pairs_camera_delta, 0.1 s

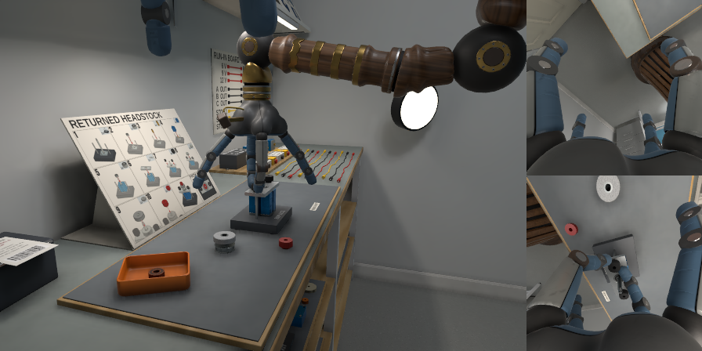R -15 16 813, -1 98 22, -19 -22 96, 21, tips 0 -20 178, 128 0 170, 5 20 179, -127 0 172. L -112 -102 231, 0 97 23, 15 -22 96, 195, tips 0 110 179, 110 0 179, 0 -110 179, -110 0 179. Base. Camera 322, 0 -97 -23

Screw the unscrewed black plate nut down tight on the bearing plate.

R: position x=+0 y=+0 z=+0 rotation rx=+0.0 ry=-19.0 rz=-4.5 grip=+5 thumb thumb_x=+0 thumb_y=-3 thumb_z=+0 index index_x=+0 index_y=+0 index_z=+0 middle middle_x=+0 middle_y=+3 middle_z=+0 ring ring_x=+0 ring_y=+0 ring_z=+0 | L: position x=+0 y=+0 z=+0 rotation rx=+0.0 ry=+0.0 rz=-0.1 | base forward=+0 left=+0 turn_left=+0.0
